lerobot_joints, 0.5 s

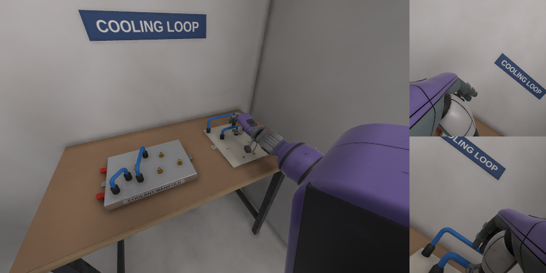R joints 13 50 19 94 9 -9 43, 542 -546 85, 74 -19 -64, 62 -17 77, 27, tips 15 26 124, 21 68 125, 4 68 125, -12 68 121. L joints 54 29 4 136 65 -72 76, 466 89 322, 14 -96 -25, -99 -11 -10, 96, tips 15 12 123, 21 -106 124, 4 -106 125, -13 -107 122. Torso joints 420. Camera 158 -56 457, 63 -52 -58, -64 -77 0
{"right_j1.pos": 12.7, "right_j2.pos": 50.5, "right_j3.pos": 19.3, "right_j4.pos": 94.3, "right_j5.pos": 9.1, "right_j6.pos": -8.9, "right_j7.pos": 43.0, "right_grip.pos": 28, "right_thumb_x.pos": 15.4, "right_thumb_y.pos": 25.8, "right_thumb_z.pos": 124.1, "right_index_x.pos": 21.0, "right_index_y.pos": 67.7, "right_index_z.pos": 125.1, "right_middle_x.pos": 4.5, "right_middle_y.pos": 68.3, "right_middle_z.pos": 124.8, "right_ring_x.pos": -12.4, "right_ring_y.pos": 67.9, "right_ring_z.pos": 121.4, "left_j1.pos": 54.3, "left_j2.pos": 28.9, "left_j3.pos": 3.7, "left_j4.pos": 135.7, "left_j5.pos": 65.0, "left_j6.pos": -71.6, "left_j7.pos": 75.9, "left_grip.pos": 100, "left_thumb_x.pos": 15.0, "left_thumb_y.pos": 12.0, "left_thumb_z.pos": 123.1, "left_index_x.pos": 21.1, "left_index_y.pos": -105.6, "left_index_z.pos": 124.2, "left_middle_x.pos": 3.9, "left_middle_y.pos": -106.2, "left_middle_z.pos": 125.3, "left_ring_x.pos": -12.6, "left_ring_y.pos": -106.9, "left_ring_z.pos": 121.5, "t1.pos": 419.8}

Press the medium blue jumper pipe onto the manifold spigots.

{"right_j1.pos": 19.0, "right_j2.pos": 49.2, "right_j3.pos": 14.1, "right_j4.pos": 87.5, "right_j5.pos": 8.0, "right_j6.pos": -5.6, "right_j7.pos": 41.8, "right_grip.pos": 21, "right_thumb_x.pos": 15.4, "right_thumb_y.pos": 30.8, "right_thumb_z.pos": 124.0, "right_index_x.pos": 21.0, "right_index_y.pos": 63.7, "right_index_z.pos": 125.1, "right_middle_x.pos": 4.5, "right_middle_y.pos": 64.3, "right_middle_z.pos": 124.8, "right_ring_x.pos": -12.4, "right_ring_y.pos": 62.9, "right_ring_z.pos": 121.4, "left_j1.pos": 54.3, "left_j2.pos": 28.9, "left_j3.pos": 3.7, "left_j4.pos": 135.8, "left_j5.pos": 65.0, "left_j6.pos": -71.6, "left_j7.pos": 75.9, "left_grip.pos": 100, "left_thumb_x.pos": 15.0, "left_thumb_y.pos": 12.0, "left_thumb_z.pos": 123.1, "left_index_x.pos": 21.1, "left_index_y.pos": -105.6, "left_index_z.pos": 124.2, "left_middle_x.pos": 3.9, "left_middle_y.pos": -106.2, "left_middle_z.pos": 125.3, "left_ring_x.pos": -12.6, "left_ring_y.pos": -106.9, "left_ring_z.pos": 121.5, "t1.pos": 419.8}
